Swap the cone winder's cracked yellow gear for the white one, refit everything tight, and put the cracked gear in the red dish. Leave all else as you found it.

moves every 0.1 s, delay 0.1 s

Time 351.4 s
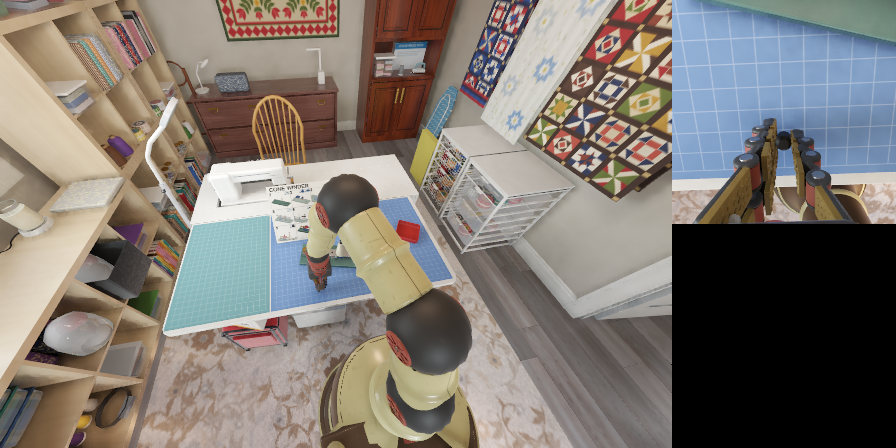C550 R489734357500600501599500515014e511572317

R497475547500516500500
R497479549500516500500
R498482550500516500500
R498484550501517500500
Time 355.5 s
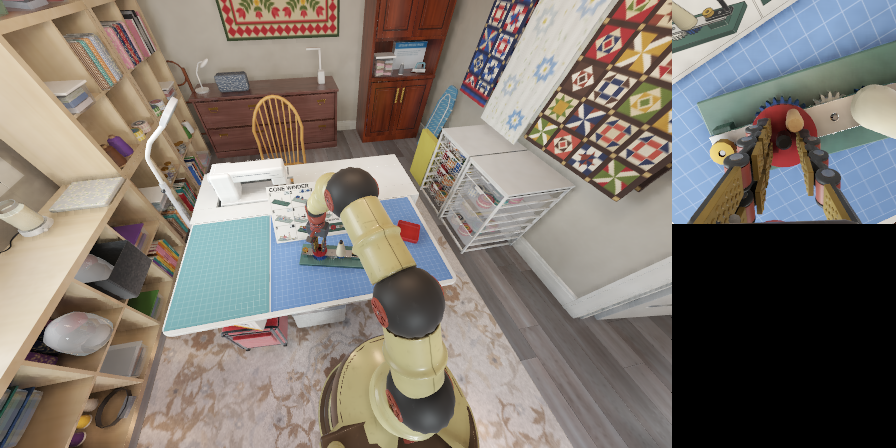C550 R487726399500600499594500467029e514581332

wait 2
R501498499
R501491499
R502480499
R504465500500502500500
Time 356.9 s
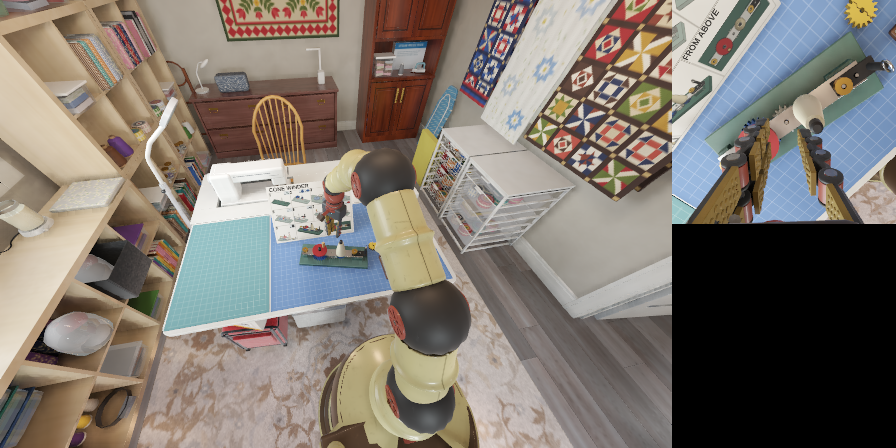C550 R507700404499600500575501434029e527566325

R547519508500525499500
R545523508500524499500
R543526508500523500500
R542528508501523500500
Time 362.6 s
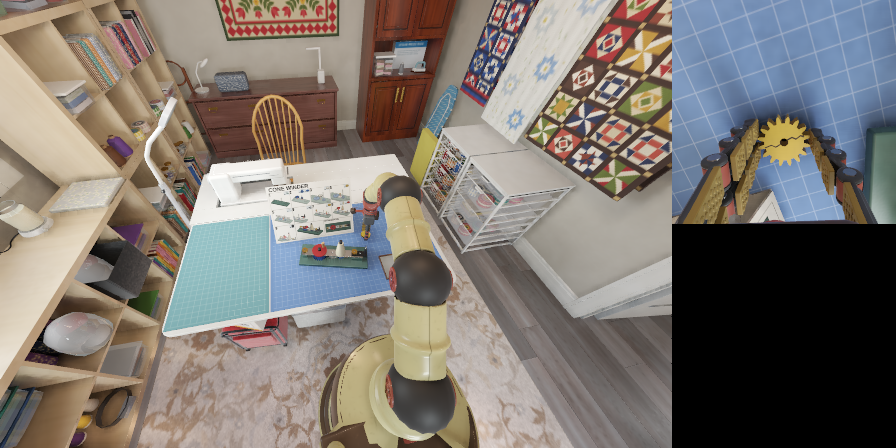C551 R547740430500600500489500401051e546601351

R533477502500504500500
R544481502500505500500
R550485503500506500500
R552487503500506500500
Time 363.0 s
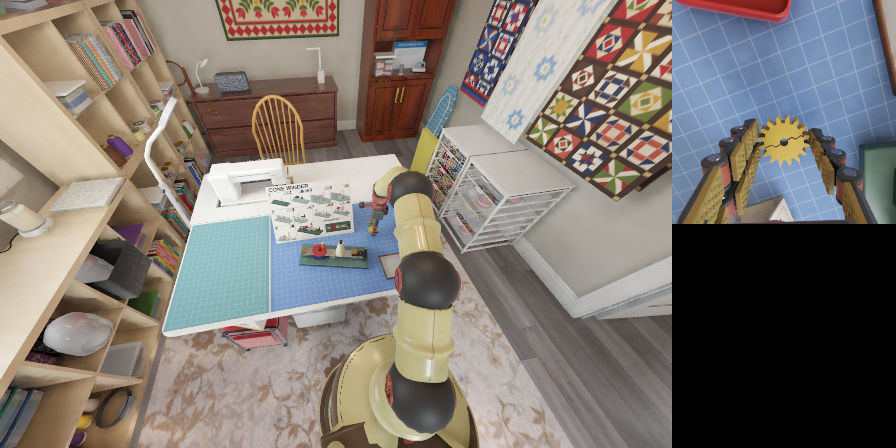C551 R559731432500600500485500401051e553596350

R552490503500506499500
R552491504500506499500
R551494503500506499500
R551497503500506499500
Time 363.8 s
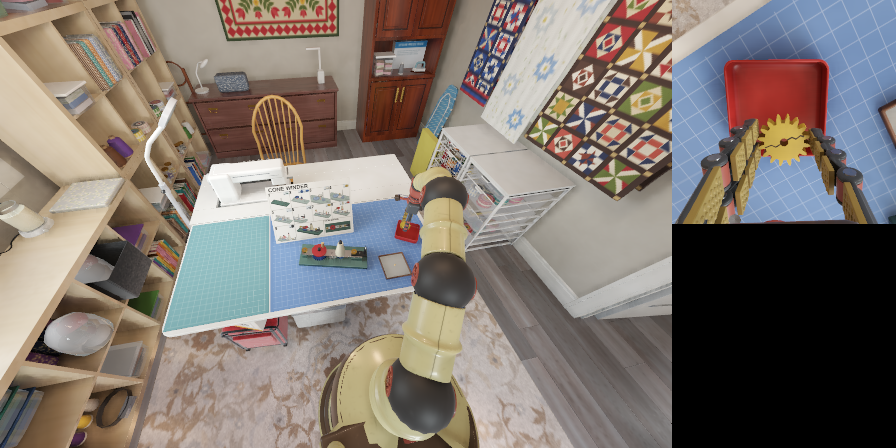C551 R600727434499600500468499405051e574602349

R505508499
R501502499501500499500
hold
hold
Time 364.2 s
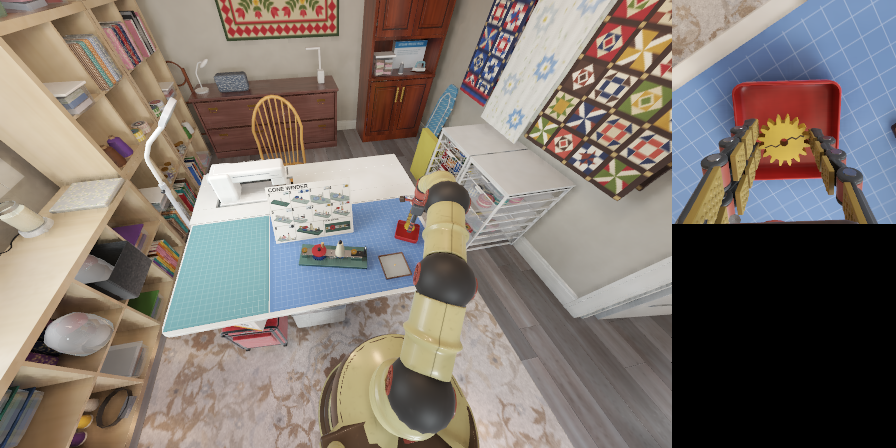C551 R605730434500600500467500406051e576605350

hold
hold
R498506498500501500500
R497511496
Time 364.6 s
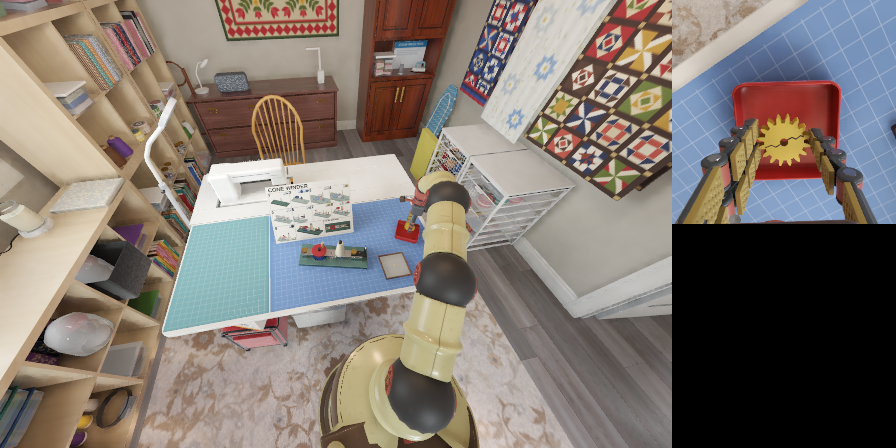C551 R605730435500600500466500406051e576605350

R498518496
R499519498
R499517498
R499512499
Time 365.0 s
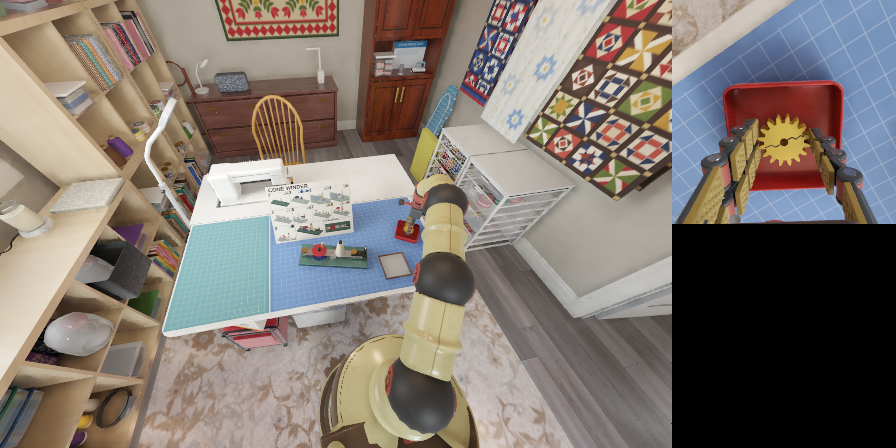C551 R604736434500600499466499406051e577609351

R499507499
R500506498
R500503499
R500503499
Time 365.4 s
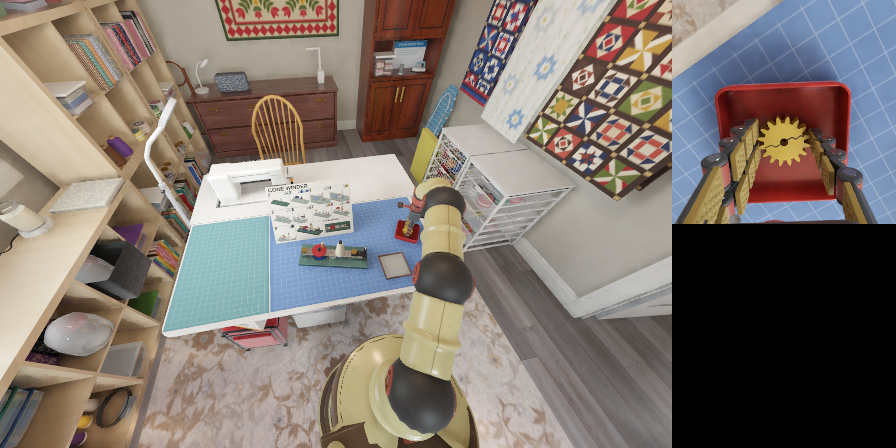C551 R604740434500600500466500406051e577611352

R499501499
hold
hold
R499501498500500500515
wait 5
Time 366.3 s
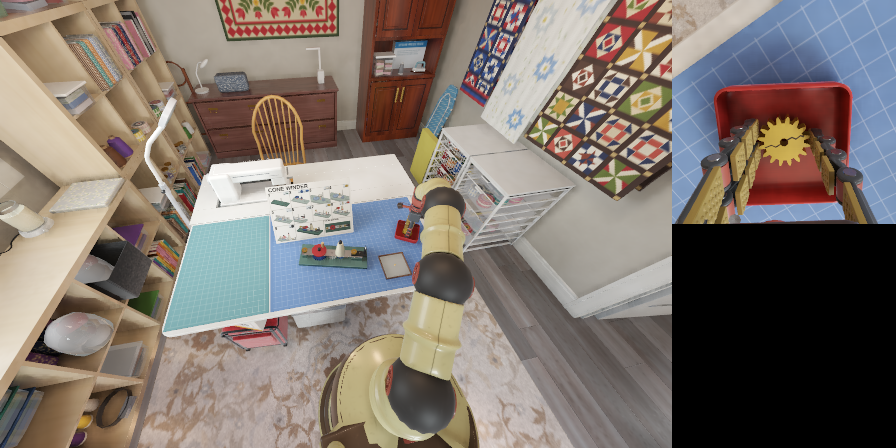C551 R604740434500600500466500406051e577612352

hold
hold
hold
hold
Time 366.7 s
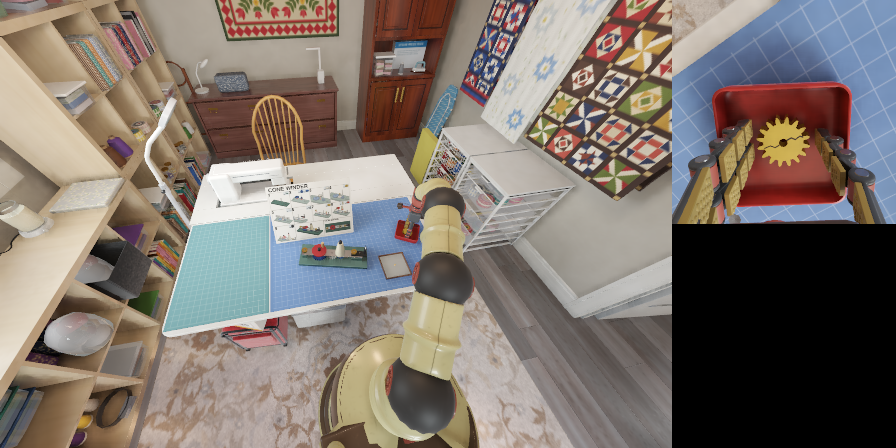C551 R604741434500600500466500406066e577612352

R500496499
R500491499
R500481499
R499470499
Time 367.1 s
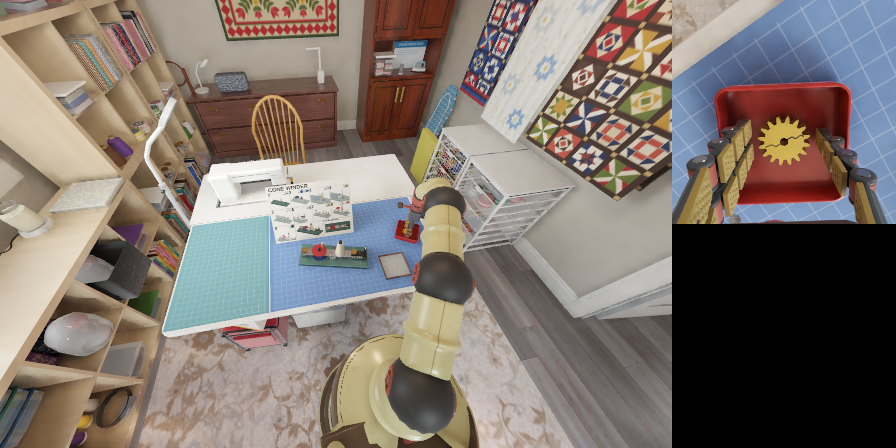C551 R604739434500600500466500406066e577611351

R499460499
R499453499
R499453499
R500456499
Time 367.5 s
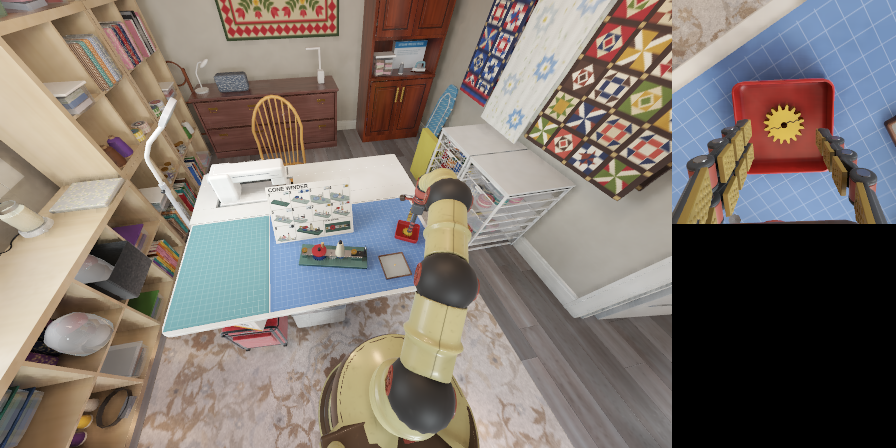C551 R604724434500600500466500406066e575600348

R500466499
R500476499
R499486499
hold
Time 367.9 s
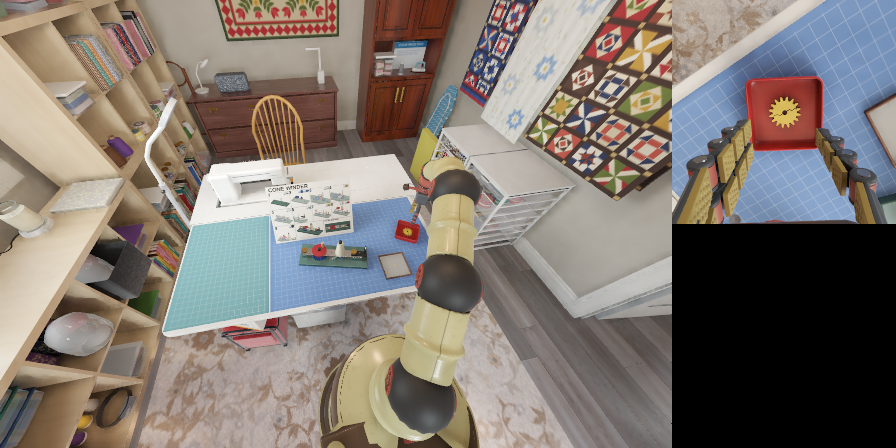C551 R604709434500600500466500406066e575592345

hold
hold
hold
hold
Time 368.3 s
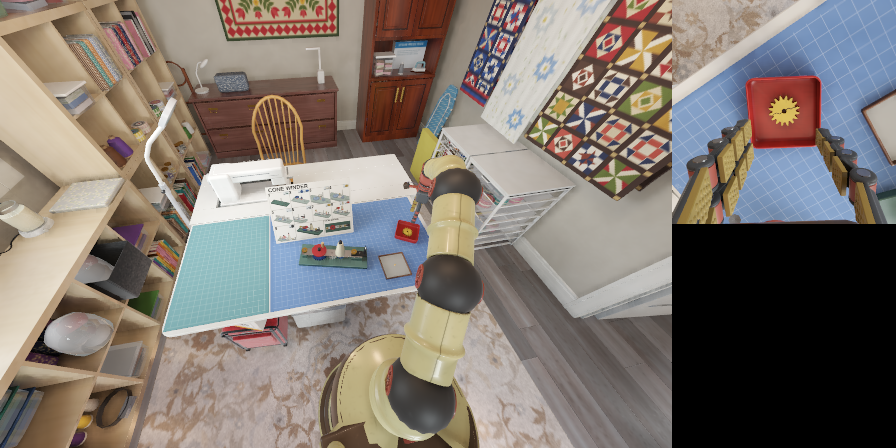C551 R604708434500600500466500406066e574591345

hold
hold
hold
hold
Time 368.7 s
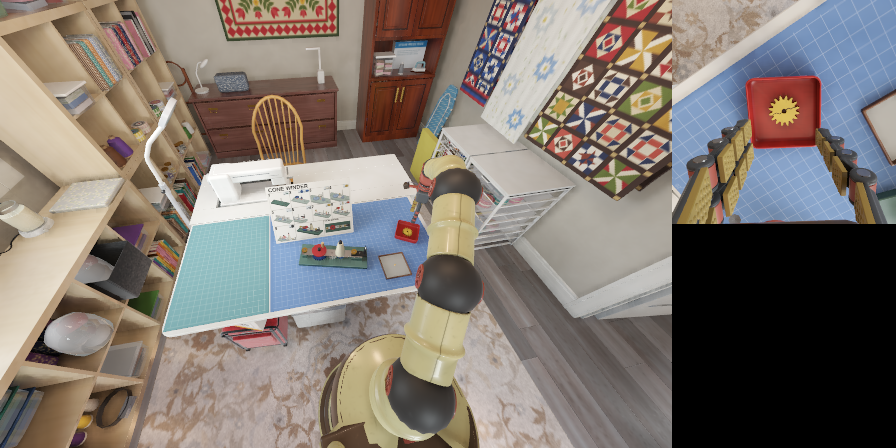C551 R604708434500600500466500406066e574591345

hold
hold
hold
hold
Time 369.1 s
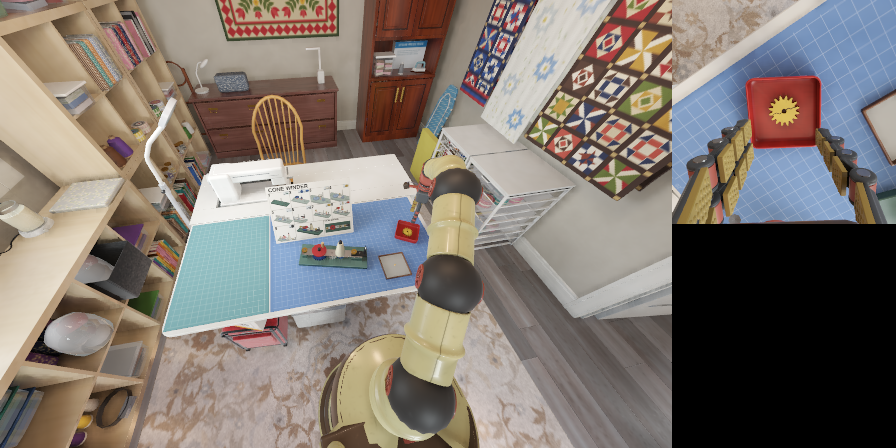C551 R604708434500600500466500406066e574591345

done
